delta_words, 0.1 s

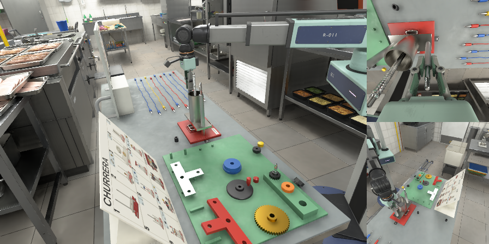R -5 367 991, 0 100 -1, -31 1 95, 17. Base. Camera 568, -5 49 87, 100 9 0

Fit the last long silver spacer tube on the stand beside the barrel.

R down 6 close 17 B500500500
